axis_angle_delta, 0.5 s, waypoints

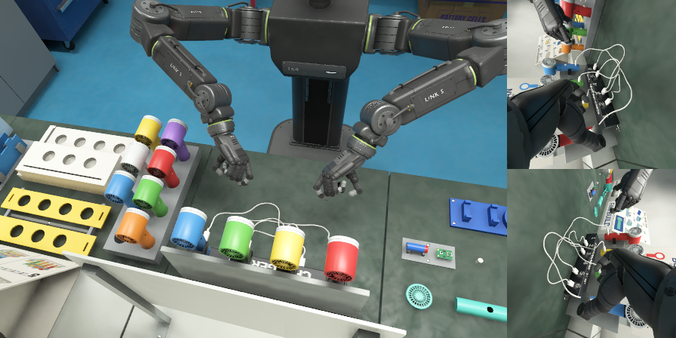R 583 -135 939, 60 -23 -76, 35 94 0, 28, tips 13 11 91, 13 68 92, 5 36 62, -8 34 55, -18 33 50. L 585 127 941, 61 21 -76, -33 94 -1, 29, tips 13 -11 91, 13 -68 92, 6 -37 62, -8 -34 55, -18 -33 50. Base. Camera 1002 109 1701, -51 -21 -83, -24 97 -10

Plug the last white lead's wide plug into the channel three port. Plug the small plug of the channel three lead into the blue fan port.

done
